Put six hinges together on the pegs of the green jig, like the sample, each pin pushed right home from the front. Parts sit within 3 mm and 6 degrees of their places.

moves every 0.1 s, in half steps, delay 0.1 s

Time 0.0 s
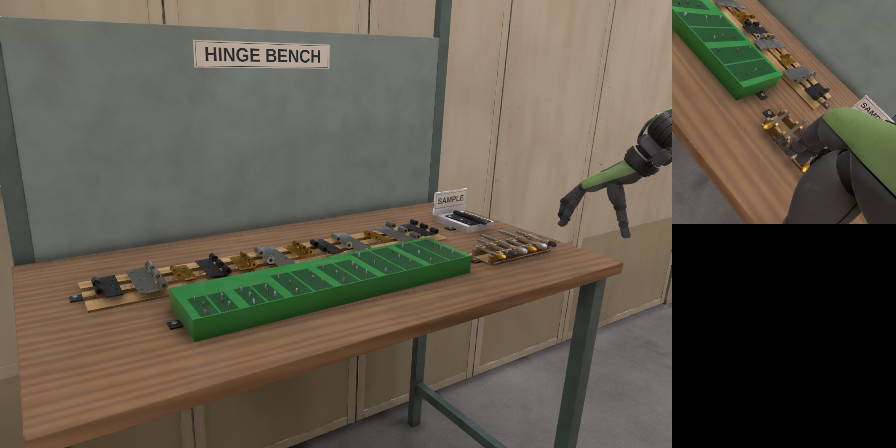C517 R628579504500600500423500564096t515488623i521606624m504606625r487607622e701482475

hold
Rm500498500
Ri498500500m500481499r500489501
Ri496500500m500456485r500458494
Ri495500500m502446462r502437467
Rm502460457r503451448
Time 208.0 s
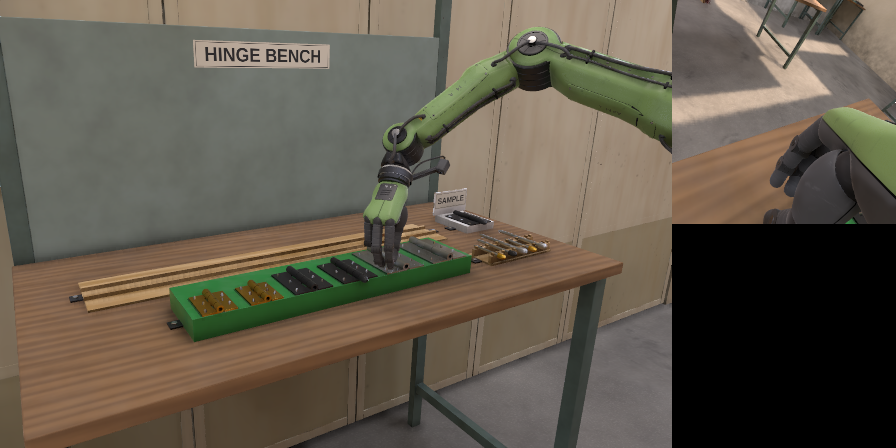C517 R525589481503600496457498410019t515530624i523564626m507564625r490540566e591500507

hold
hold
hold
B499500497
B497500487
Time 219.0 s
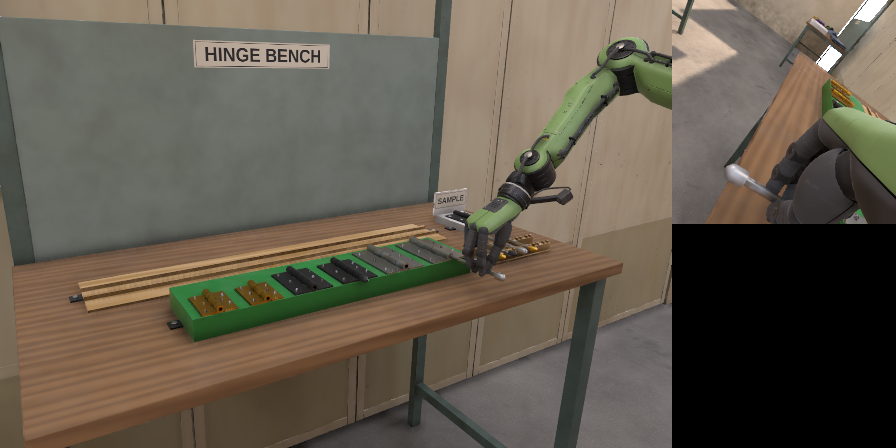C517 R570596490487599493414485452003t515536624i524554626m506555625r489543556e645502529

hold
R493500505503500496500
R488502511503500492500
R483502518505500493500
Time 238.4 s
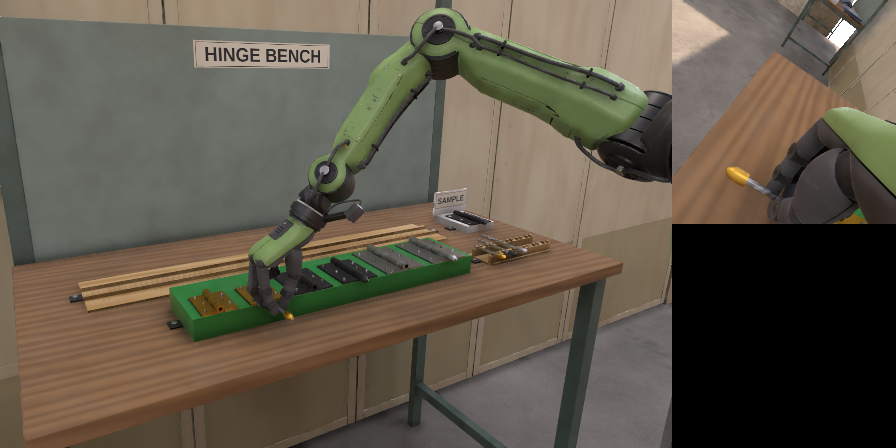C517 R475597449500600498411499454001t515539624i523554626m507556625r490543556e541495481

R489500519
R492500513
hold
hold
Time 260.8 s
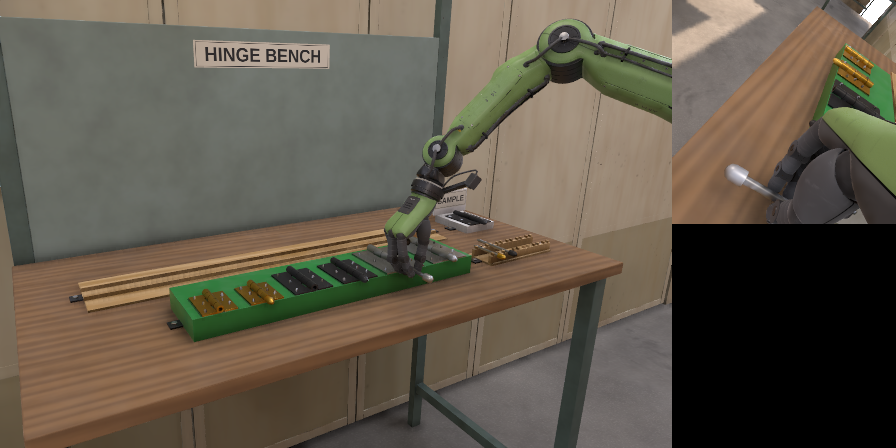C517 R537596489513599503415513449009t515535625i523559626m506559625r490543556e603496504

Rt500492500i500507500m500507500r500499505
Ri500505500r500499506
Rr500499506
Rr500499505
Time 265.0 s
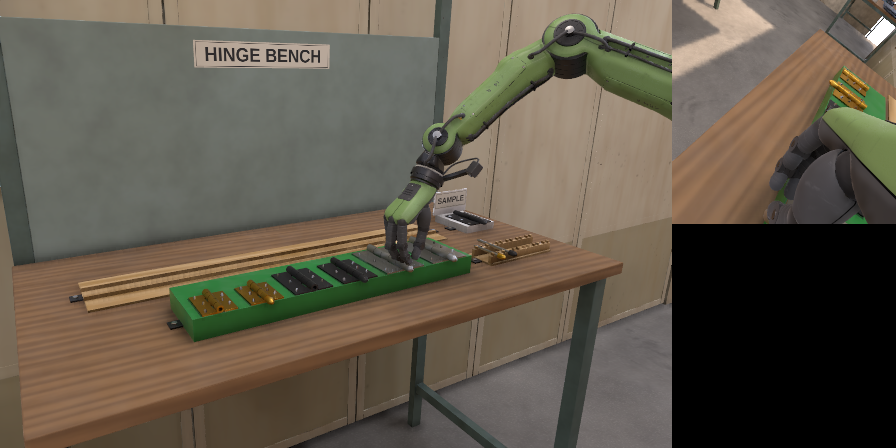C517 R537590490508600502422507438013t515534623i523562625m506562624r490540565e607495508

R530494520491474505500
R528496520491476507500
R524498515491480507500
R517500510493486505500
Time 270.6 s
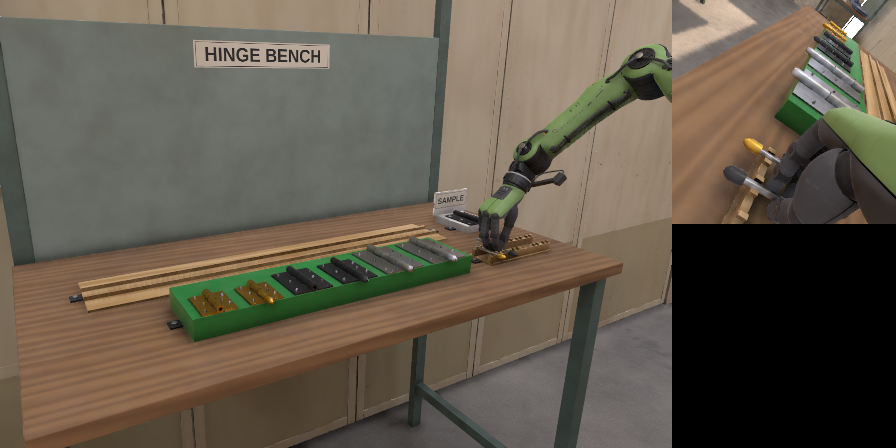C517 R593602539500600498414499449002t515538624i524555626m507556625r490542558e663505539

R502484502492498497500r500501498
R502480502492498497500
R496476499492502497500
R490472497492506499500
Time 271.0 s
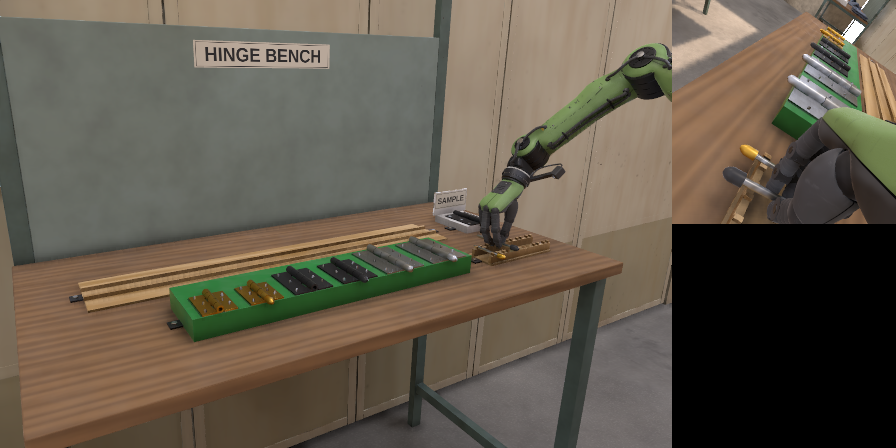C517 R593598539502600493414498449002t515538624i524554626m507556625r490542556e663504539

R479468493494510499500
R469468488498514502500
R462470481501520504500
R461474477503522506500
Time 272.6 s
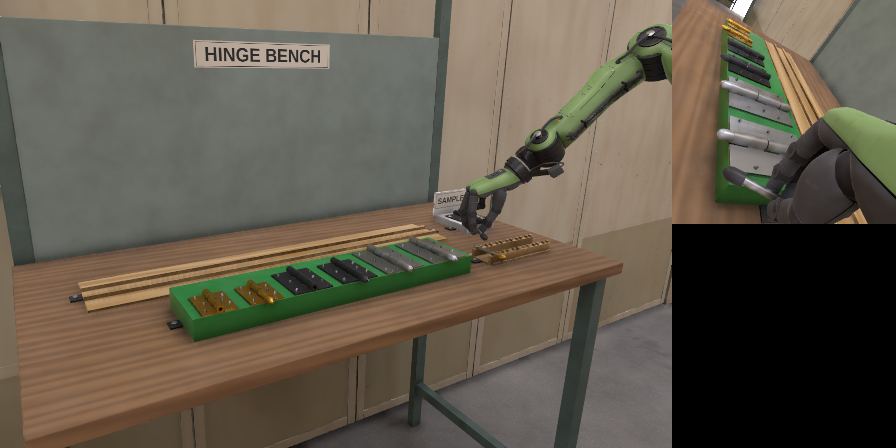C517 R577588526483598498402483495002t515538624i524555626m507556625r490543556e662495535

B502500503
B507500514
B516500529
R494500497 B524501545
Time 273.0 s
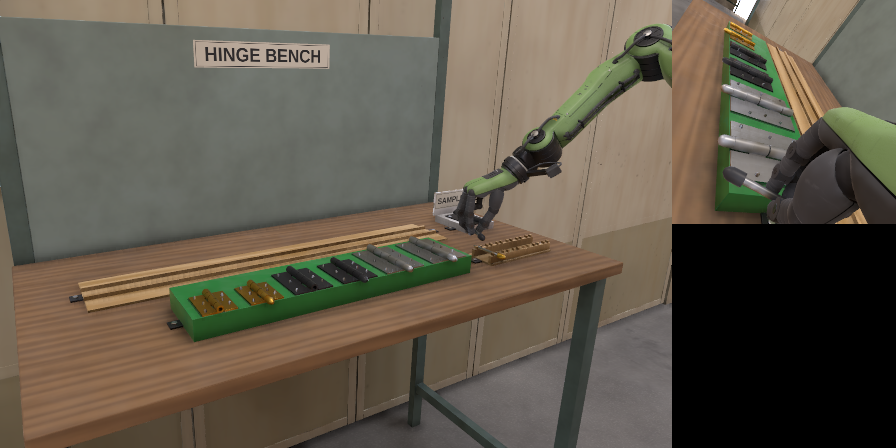C517 R571587522483598497402482492002t515538624i524555626m507556625r490543556e655496534

B531502558
R495502495t503510497i498494498m499495498 B536502567
R499500496 B539503572
B541503575
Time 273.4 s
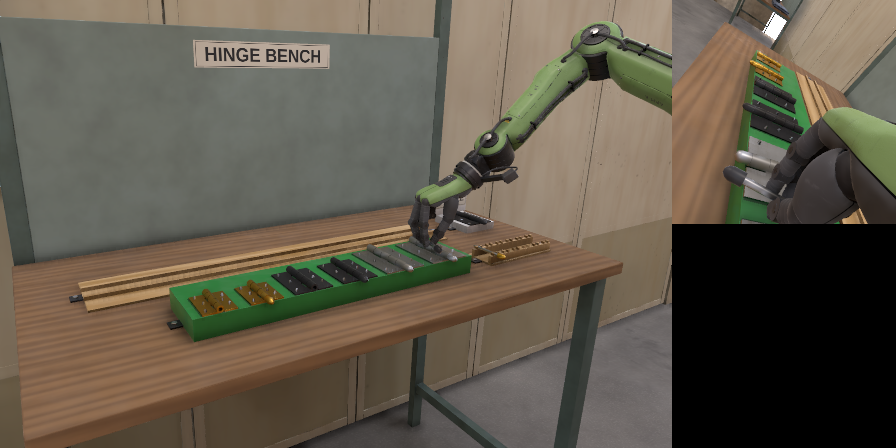C517 R538588498484599494405483474002t516538624i524555626m506555625r490543556e620495525

B541503575
B538503569
B534502563
B528502550
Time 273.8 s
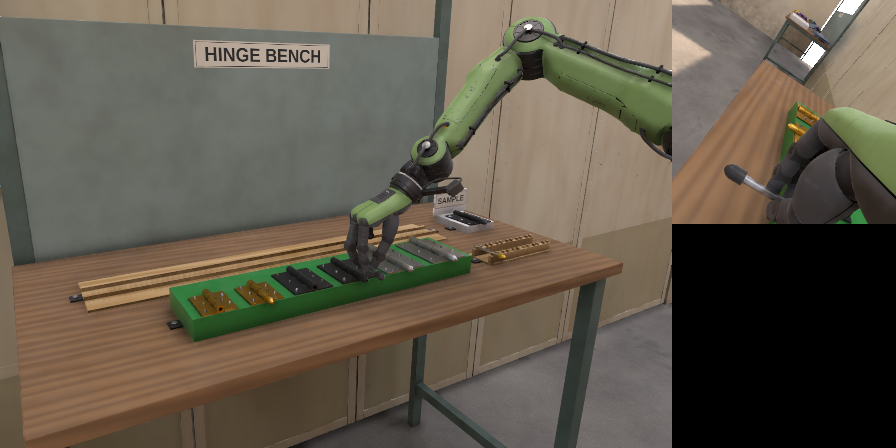C517 R508588463486599491412483455002t516538624i524555626m506555625r490543556e582495507

B521501537
R504498503500500502500 B513501523
hold
R503498504
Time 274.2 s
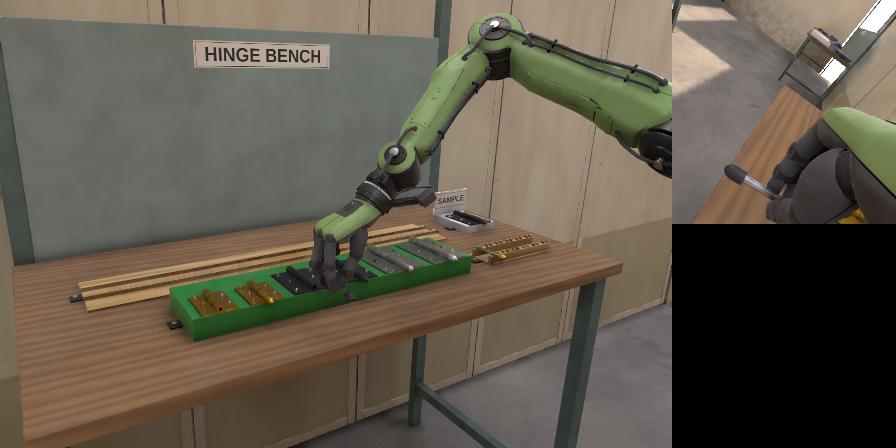C517 R499588450486599490416483448002t516538624i524555626m506555625r490543556e570495499

Rt501511497m500497499
hold
hold
hold
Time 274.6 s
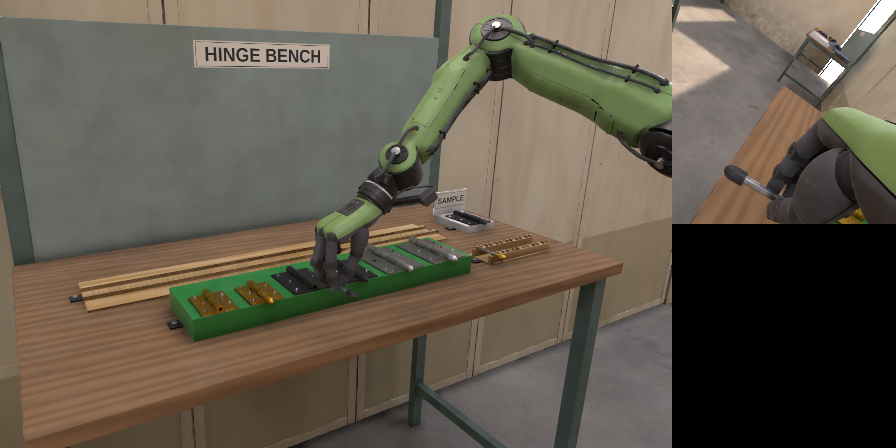C517 R499588451486598490416483449002t515538625i524555626m506556625r490543556e570496500

hold
R499508504501500494500
R497518506503502490500
R496522503506502489500
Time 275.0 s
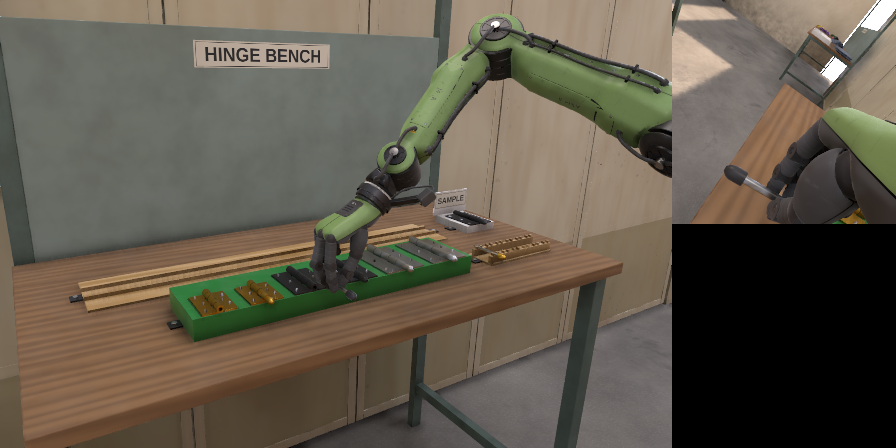C517 R499589451489599491415486449002t515538625i524555626m506556625r490543556e568495498

R498522502504502488500
R498518502504502488500
R498516502504502488500
R498516502503502490500
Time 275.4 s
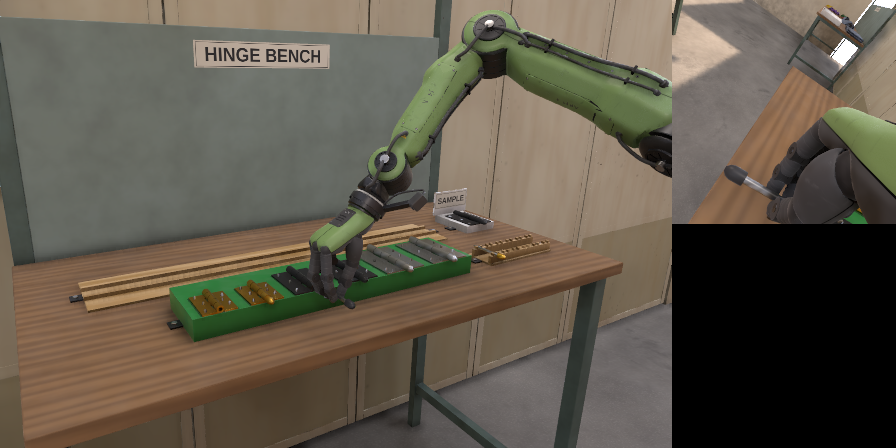C517 R499593452498600494414495450002t515538625i524555626m506556625r490543556e564494492

R498514502503502492500
R500512502503500494500
R500510500503500494500
hold
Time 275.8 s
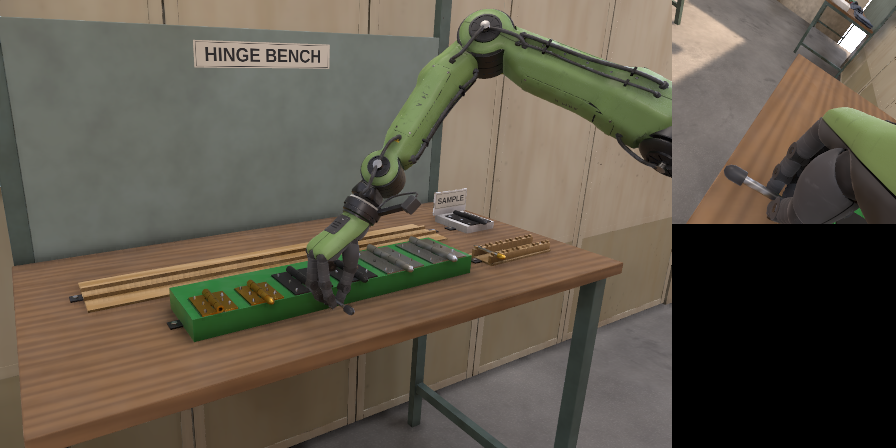C517 R499596452503600496413500450002t515538625i524555626m506556625r490543556e562494489

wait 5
R500500500
hold
hold
R500500502500502502500
R499498504499504504500
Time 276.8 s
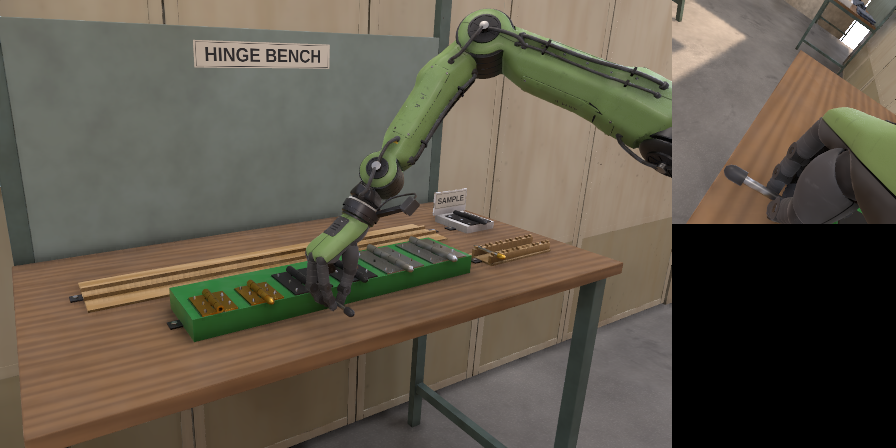C517 R499597452503600496413501450002t515538625i524555626m506556625r490543556e562494489

R499498506
R497498508
R497500508500500500500
R497500506
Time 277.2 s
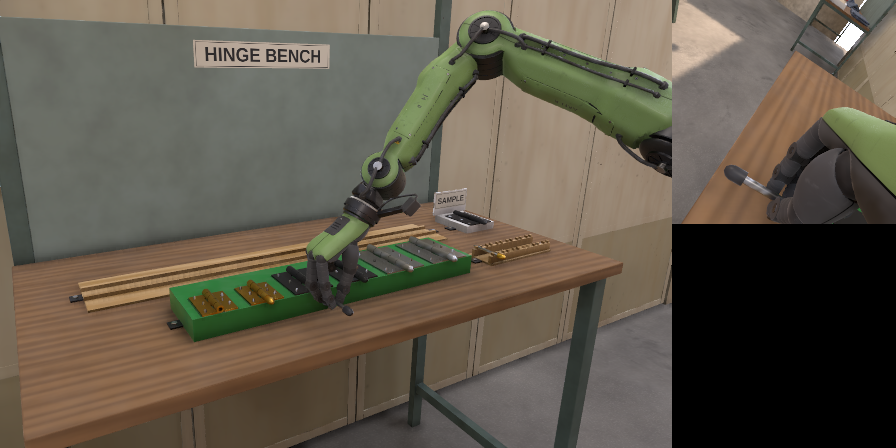C517 R498596454501600495412499452002t515538625i524555626m506556625r490543556e562495490

hold
hold
Rt501510497m500495498
hold
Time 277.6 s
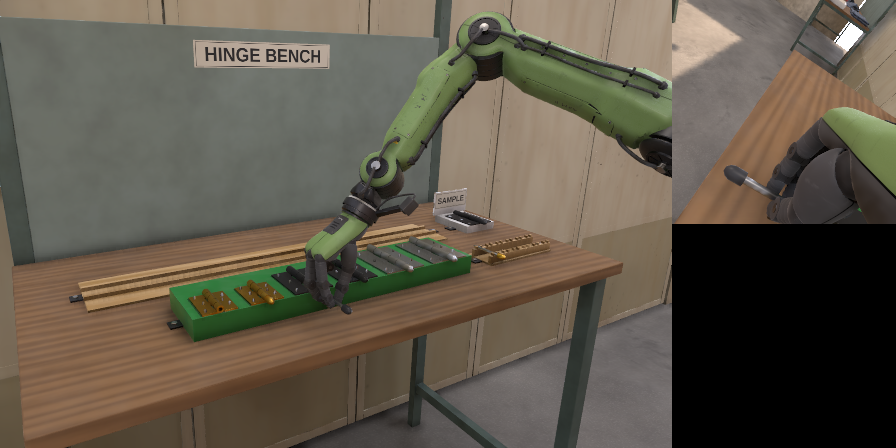C517 R498596454501600495413499452002t515538625i524555626m506556625r490543556e562495491

R500500500
R495500505
R492500513500500498500
R485500522
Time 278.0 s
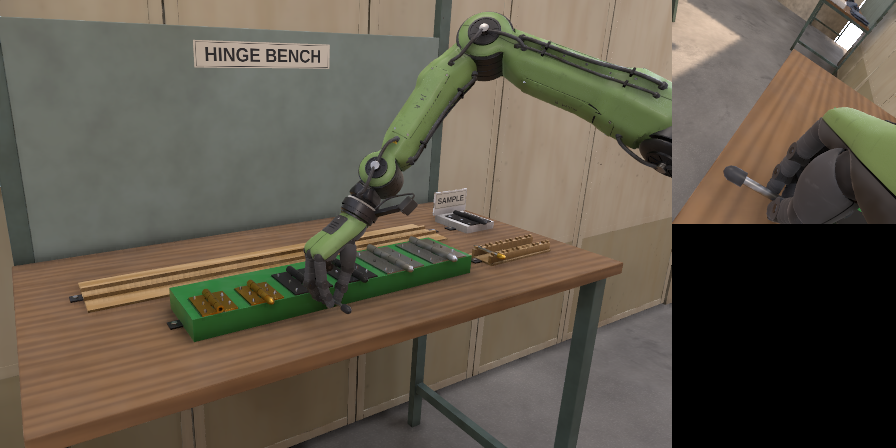C517 R497597456502600495413499452002t515538625i524555626m507556625r490543556e562496491

R480500530502500498500
R480500532503500496500
R482500530503500496500
R487500520503500496500
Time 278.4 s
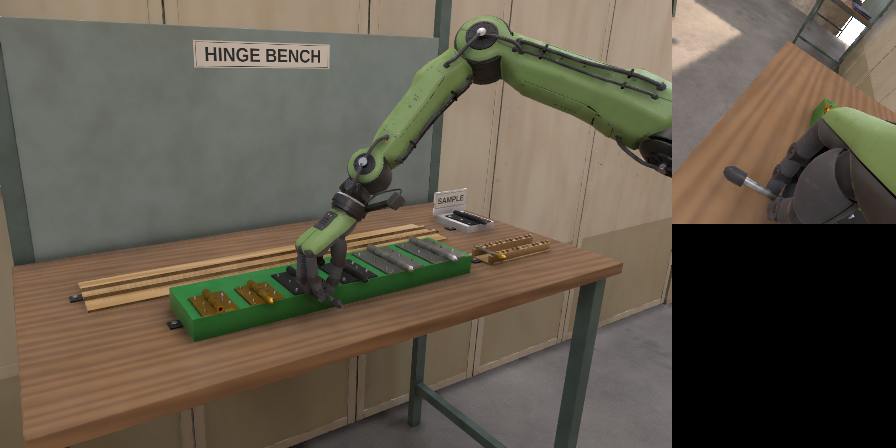C517 R493597462504600497413502452002t515538625i524555626m507556625r490543556e562497491

hold
hold
hold
Rt501505498i500497499m500498499
Rt500501500i500499500m500500501
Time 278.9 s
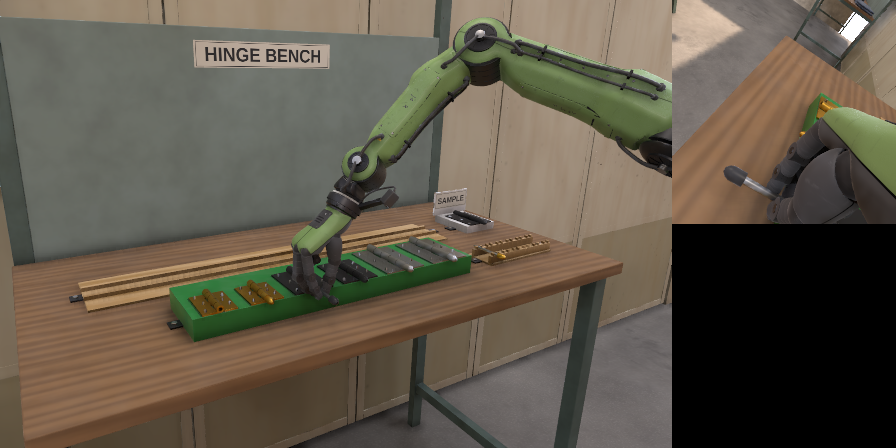C517 R493597463505600497413503452002t515538625i524555626m507556625r490543556e561498490

Rt500499500i500502500m500502500
Rt500498500i500503500m500503500
Rt500496499i500504499m500504499
Rt500493500i499508500m500507500r500499502
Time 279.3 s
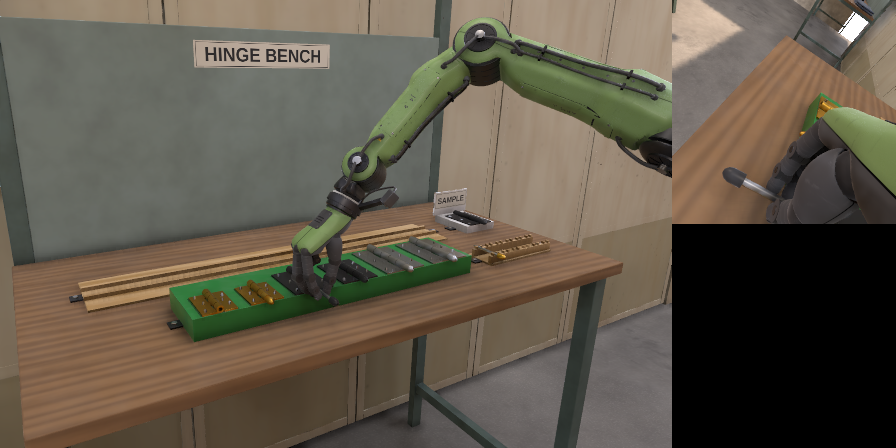C517 R493597463505600497413503452007t515536625i524557626m507558626r490543556e561498490

Rt500493500i500507500r500499505
Rt500496500i500505500r500499505
Rr500499505
Rr500499505
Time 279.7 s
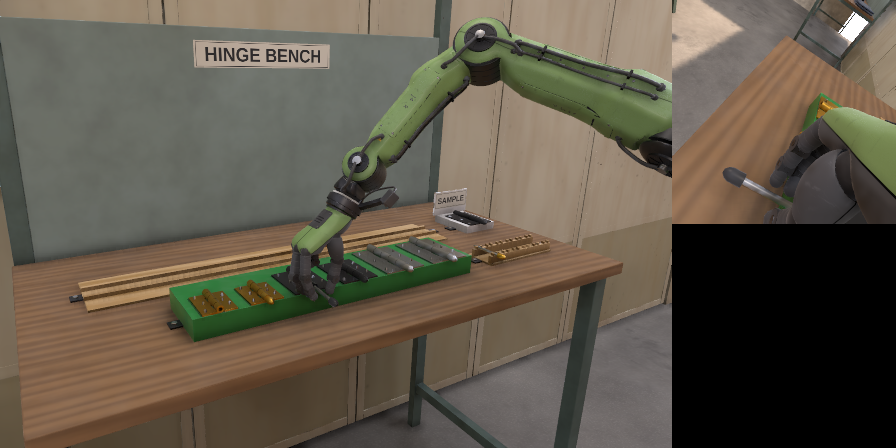C517 R493597463505600497413503452021t515529624i524565625m507564626r490542561e561498490

R503500494r500498504
R510500483498500502500r500499503
R517500476
R520502472498498502500
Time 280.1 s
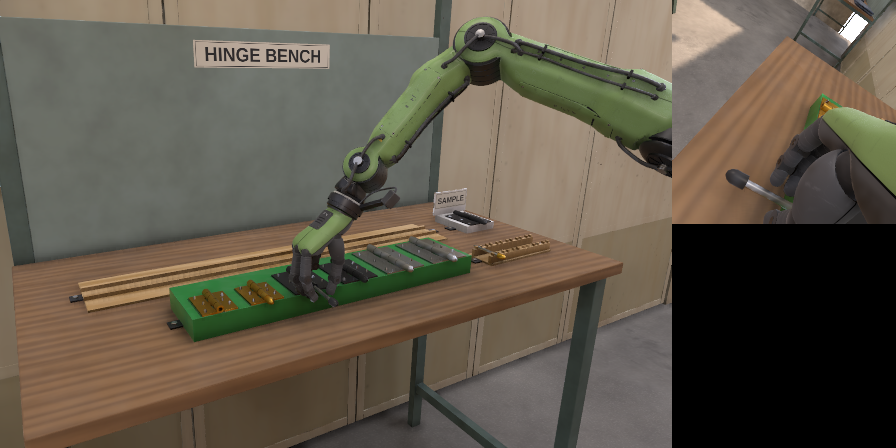C517 R494597461504600497413502452021t515529624i524565625m507565626r490540566e562497490

R520502472
R520502472
R518502472
R516500472500502502500
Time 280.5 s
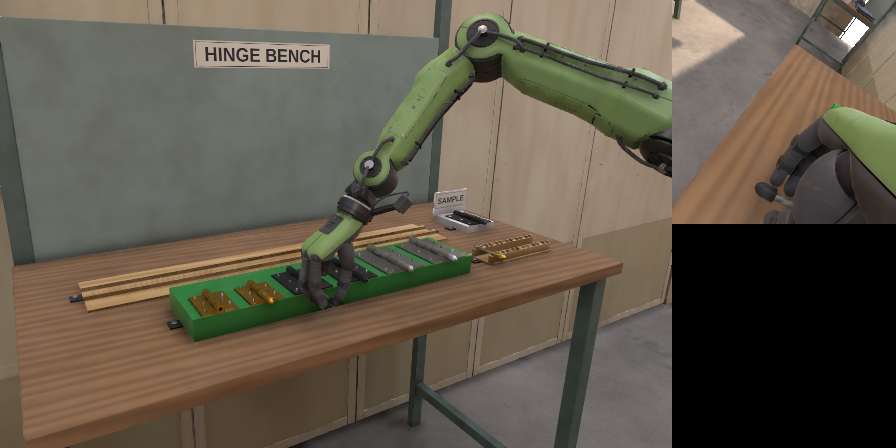C517 R498597455504600496413501451021t515529624i524565625m507565626r490540566e562495489

R510498467502502500500
R503498464504502497500
R492500467507502493500
R483502476507502493500
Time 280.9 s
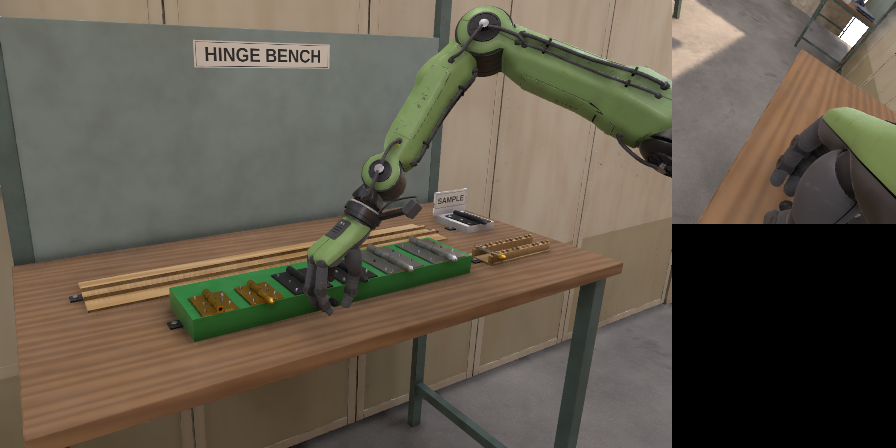C517 R499597449505600498412503452021t515529624i524565625m507565626r490540566e558492482

R478500497505500495500
R477500519
R477498533
R479498534500502500500
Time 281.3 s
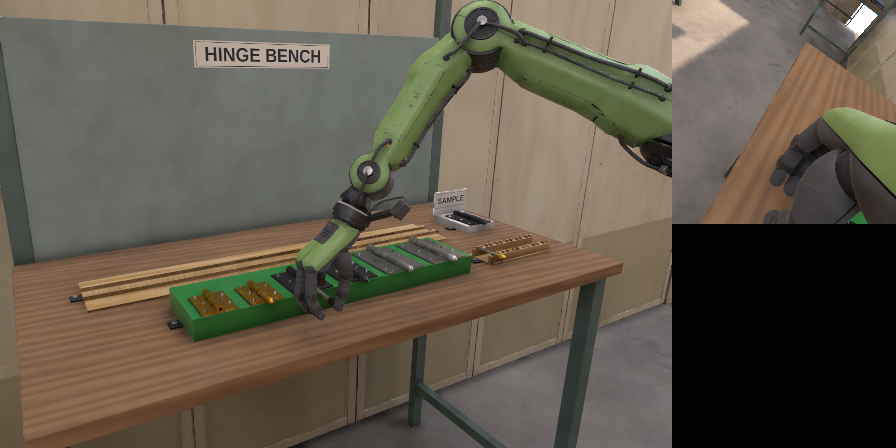C517 R495597449508600501412508452021t515529624i524565625m507565626r490540566e556493479

R482498530
R482500528502500500500
R482500528
R482500528502500498500
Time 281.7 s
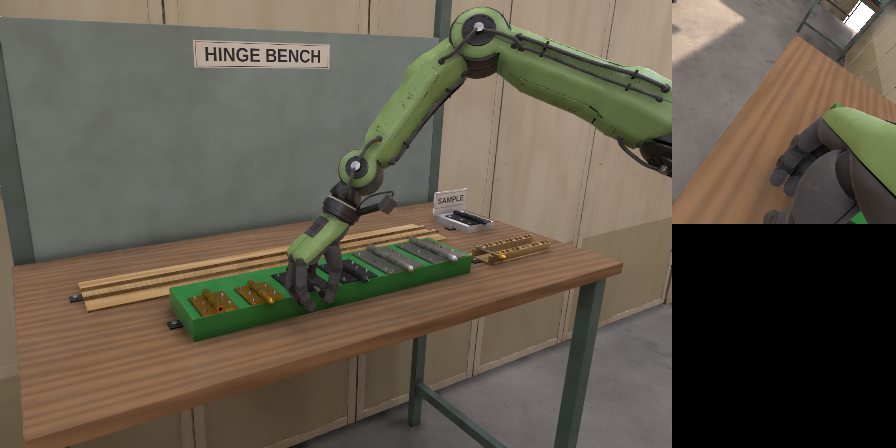C517 R491597456508600502412508453021t515529624i524565625m507565626r490540566e556495481

R485498522
R490500515
hold
hold
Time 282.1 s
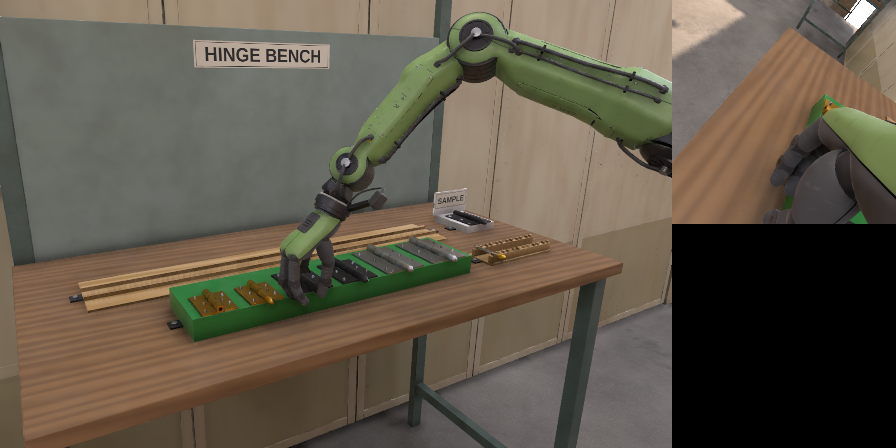C517 R489597460509600503412509453021t517529624i524565625m507565626r490540566e556496481

R498500502500500500500t498500500
hold
Rt497500500
R500496500500500502500
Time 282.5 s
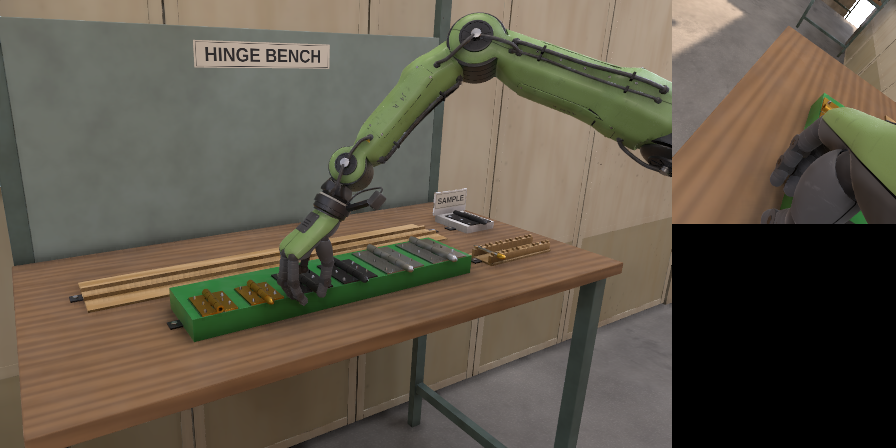C517 R489597460509600503412509453021t517529625i524565625m507565626r490540566e556497481

R502492498497500506500t496500500
R504486497495500507500
R506482497495500507500t496501500
R504478501495498509500t499503499i500498500m499498499
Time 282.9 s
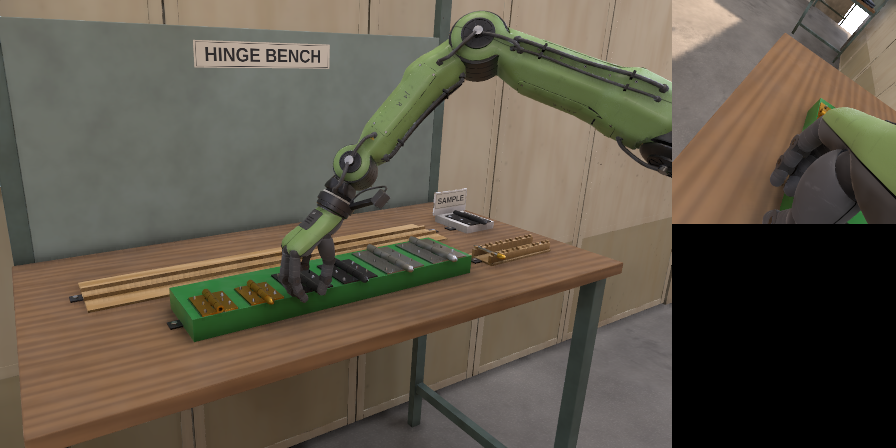C517 R489594459505600500412504453021t514529625i524565625m507565626r490540566e558495484

R503478506497494508500t502508498i500496499m499495498r500500498
R505480511497488506500t502511497i499495499m500494498r500500497
R511484510500482502500m500496499r500500497
R518490504498478498500t500495502i500501501m500503502r500500502
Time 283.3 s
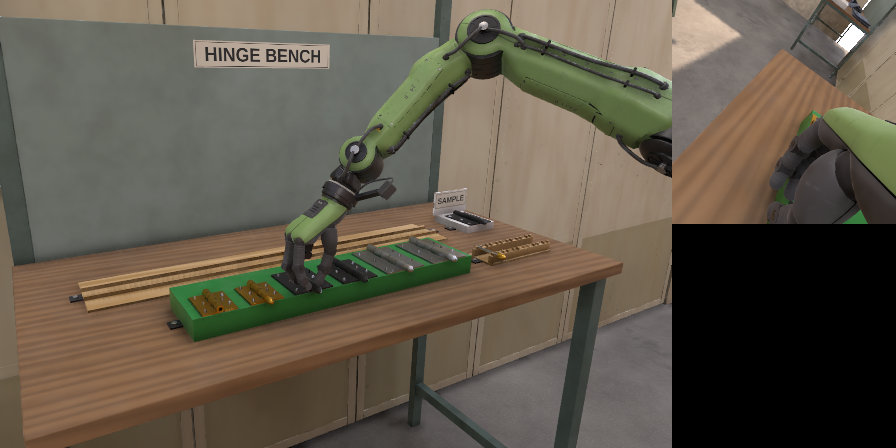C517 R490591461501600498416500447006t515539622i523560625m506559624r490540563e562495490

R520494503499478494500m500504502
R522496503499476494500t500493502m500503501
R524494503499474496500
R526494503498472498500
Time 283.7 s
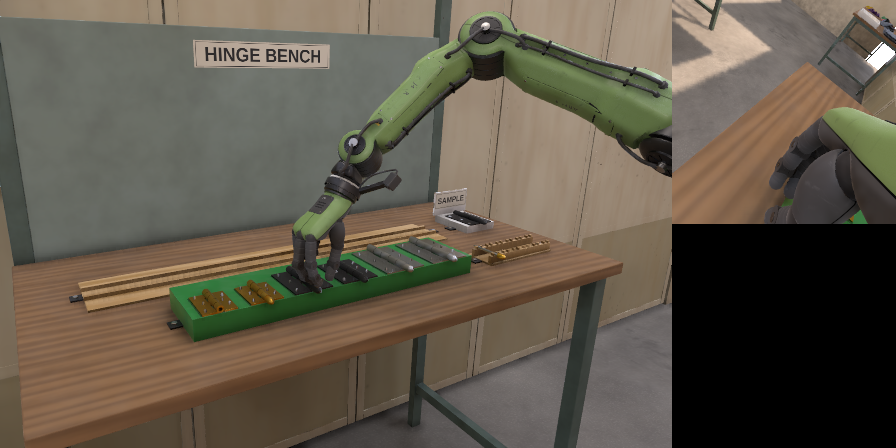C517 R495589461504600498426502433016t515531624i523562626m506563625r490540566e564495493

R526494505498472500500
R526496505496474501500
R523498507496476501500
R522498505496478501500
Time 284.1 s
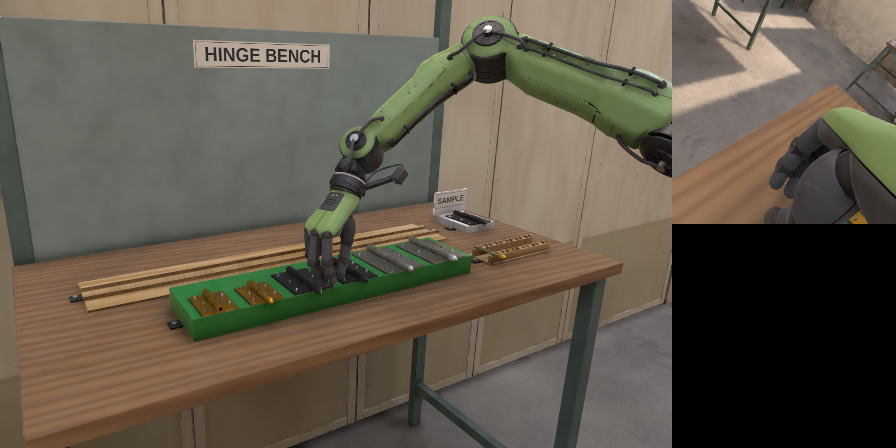C517 R500589463504600497440500420016t515531624i523562626m506563625r490540566e567497497

R520498505496478501500
R516500502498484502500
R508500501498492502500
hold
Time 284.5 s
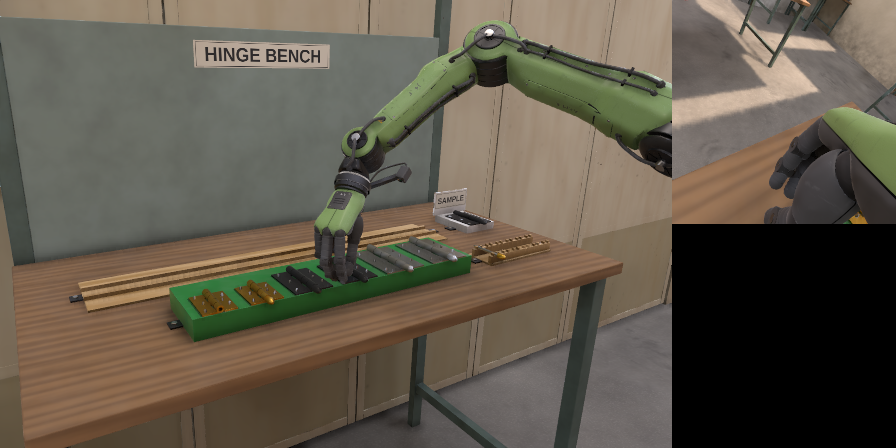C517 R503589463503600495450497414016t515531624i523562626m506563625r490540566e568498499

R500500500
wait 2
B500500499
B496500492
B490500478
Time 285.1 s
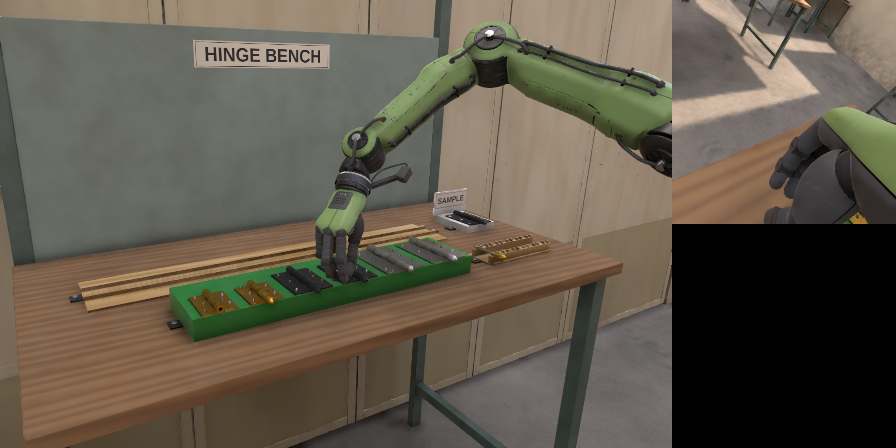C517 R504589465503600495449497414016t515531624i523562626m506563625r490540566e569498500

R504498503500500500500 B483501464
R505496505 B477501454
R503498504 B472501446
B468501439
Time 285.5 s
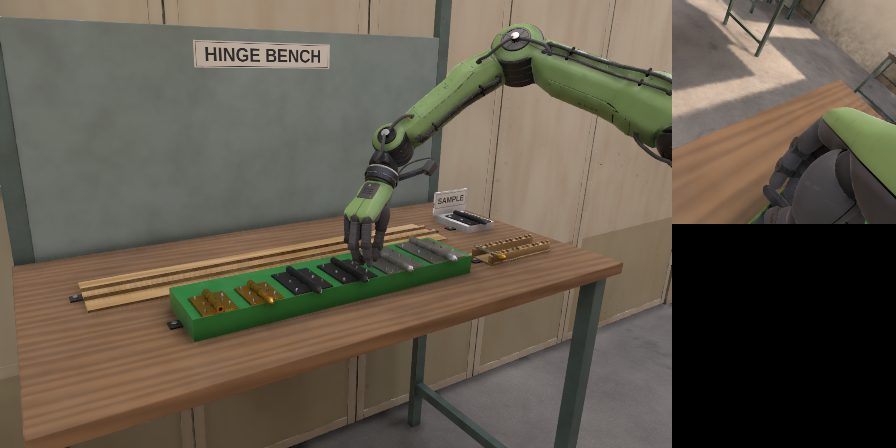C517 R522589490502600495437497422016t515531624i523562626m506563625r490540566e592498514

B467502432
B466502429
R502500500 B467502431
B470501438
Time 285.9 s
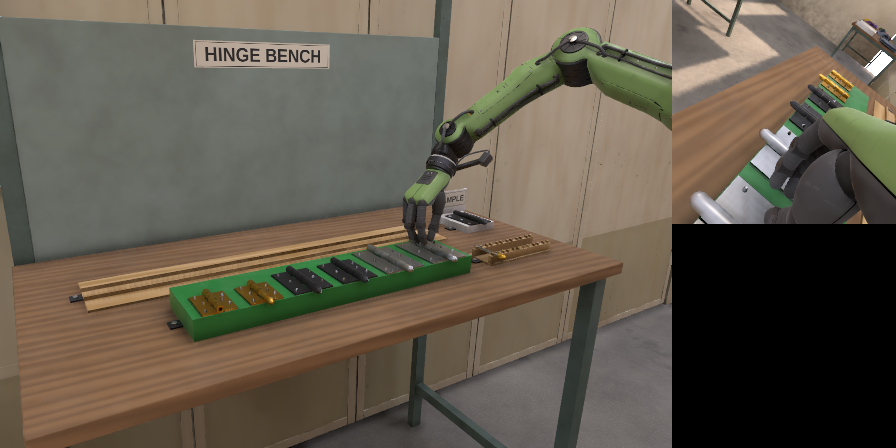C517 R556589520501600494422497437016t515531624i523562626m506563625r490540566e629499530

B475501447
B481500458
R496500497 B487500471
R496500497 B494500486
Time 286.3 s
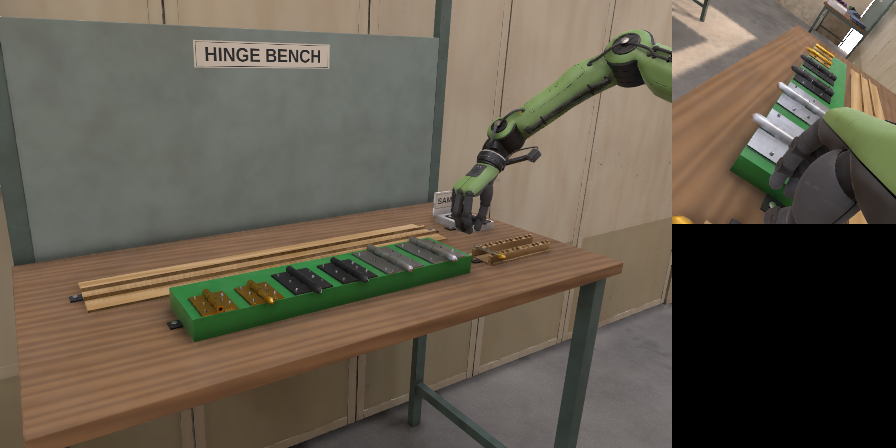C517 R579588534500600494415497448016t515531624i523562626m506563625r490540566e653499535

R495500495
hold
hold
hold
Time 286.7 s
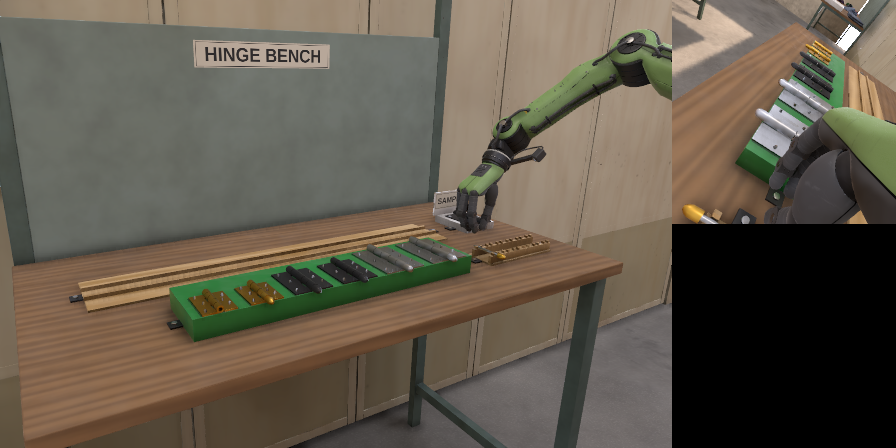C517 R579589534500600494415497448016t515531624i523562626m506563625r490540566e653498535

hold
hold
hold
hold
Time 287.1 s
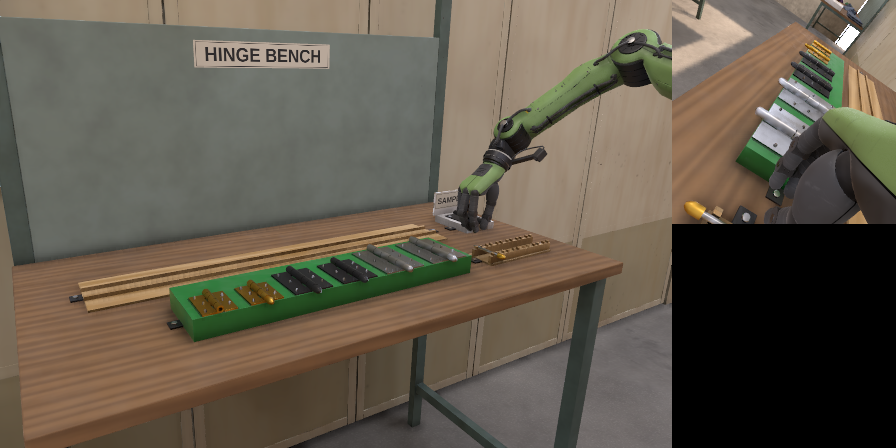C517 R580588535500600494414497448016t515531624i523562626m506563625r490540566e654498535

R510514501498502498500
R520528501496502497500
R524534499496502497500
R521532497498500498500
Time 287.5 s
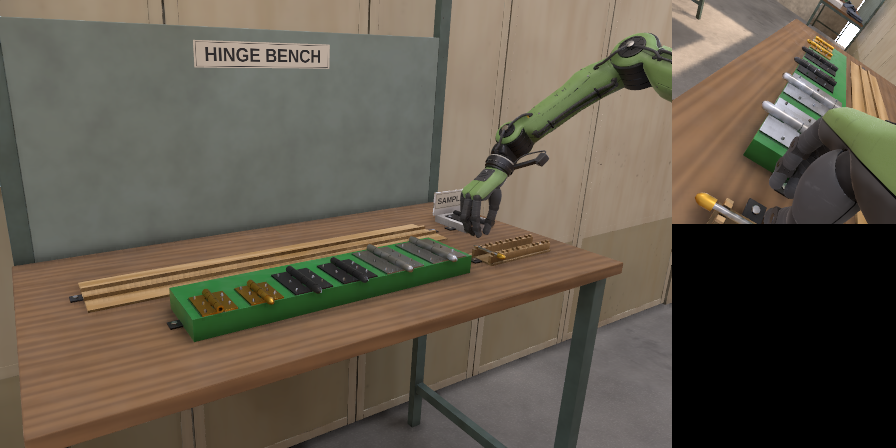C517 R583593535501600492414497449016t515531624i523562626m506563625r490540566e655501536

R517528494500498498500
R513526492502498498500
R509522493504498501500
R504520497506500503500
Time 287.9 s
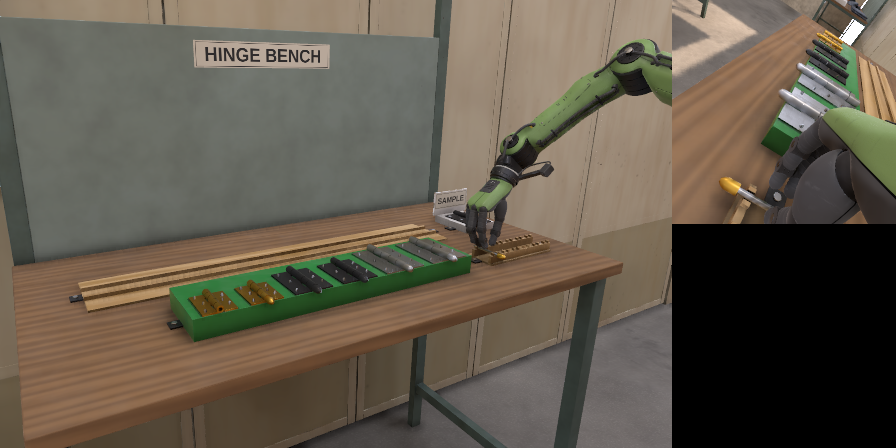C517 R586599534502600493414499448016t515531624i523562626m506563625r490540566e656503537

R500514500508500503500
R498512500506500503500
R498508498506500501500
R498508498506500501500
